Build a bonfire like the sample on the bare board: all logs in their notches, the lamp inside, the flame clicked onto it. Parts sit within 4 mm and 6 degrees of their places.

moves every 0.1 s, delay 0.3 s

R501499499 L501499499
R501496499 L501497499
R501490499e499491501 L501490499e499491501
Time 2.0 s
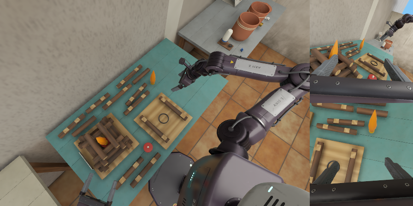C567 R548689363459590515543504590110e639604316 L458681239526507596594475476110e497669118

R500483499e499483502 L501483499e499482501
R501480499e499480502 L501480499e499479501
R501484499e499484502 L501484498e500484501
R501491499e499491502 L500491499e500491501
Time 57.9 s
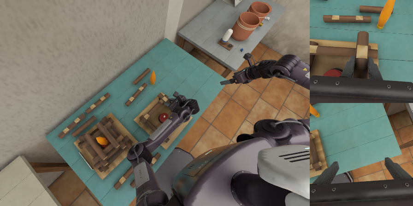C567 R624680366473590534583504556110e679595280 L537718345451575545568500574029e497676258

L499506499
L498513499501499500500
L499517498
L499517498
L499513498
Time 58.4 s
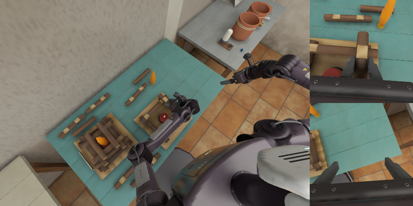C567 R624680366473590534583504556110e679595280 L537720344451575545568501574029e498676259

L500508499
L500503499
L500501499500500500523
hold
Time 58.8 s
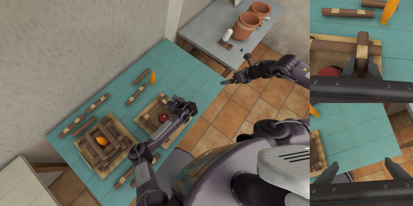C567 R624680366473590534583504556110e679595280 L537727344450574545567500574029e498676258

hold
hold
hold
hold
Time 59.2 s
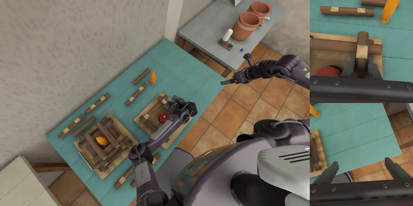C567 R624680366473590534583504556110e679595280 L537728344450574545567500574029e498676259

hold
hold
R492501495501497500460 L499495498
R482505490501494500460 L499490498
R469509484502490501460 L498483499
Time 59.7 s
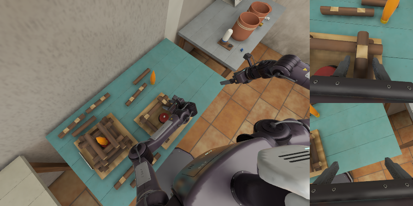C567 R624680366473590534583504556110e679595280 L537728344450574545567500574052e499676259

R459512479503487502500 L496477499501501500500
R454514476503485502460 L486476499501504500500
R451515474503483502463 L475478498501507501500
R450515473503483503500 L462485498502510502500
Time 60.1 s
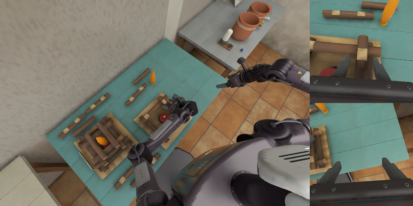C567 R614684361468589532575504565090e679596281 L537723344450574545567500574052e498676258

R451515473503483503500 L453491498502513502500
R452515471503483503500 L450494498502514501500
R452515470502483503500 L450495498503515501500
R454516469502483503500 L450496497503515502500e458489464
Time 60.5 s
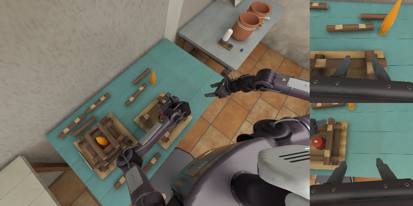C567 R593691349457586526556503583063e679600288 L524715343455572553576500565052e486676253

R455516467502483504500 L449496497503514502500
R456515466501483504500 L450495497503514501500
R457515464501483504500 L450494497503515501500
R458515463501483504500 L450495497503515501500
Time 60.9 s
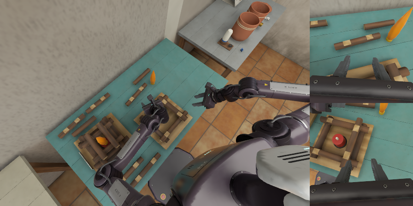C567 R573698335447583516533502595046e676609301 L501713342467569564589500546052e466672237

R460515462501483504500 L450495497503514500500
R461516460501482504500e475540525 L450495496503514500500
R463516458501482504500 L451494496504515500500
R464515457501483504500 L453494497504515500500
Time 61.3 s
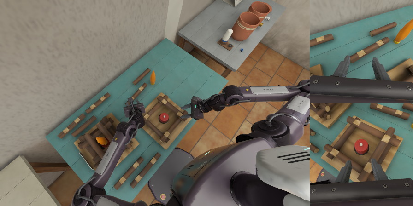C567 R554705318440580502506502600046e670625314 L479711340481565573597500525052e453663221

R466515455500483503500 L457494497503513500500
R467515455499483503500 L469495497502509500500
R468514455499483504500 L481497498501506499500
R471514454499483504500 L491499499
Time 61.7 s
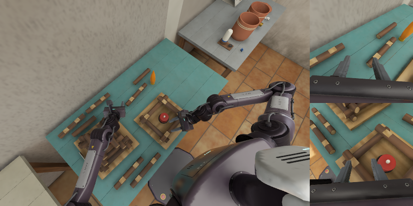C567 R538713299437576486479501598046e657643323 L457709338498562579600500503052e446654210

R472515453499484504500
R473515452498484504500
R474514452498483503500
R475513454498484503500
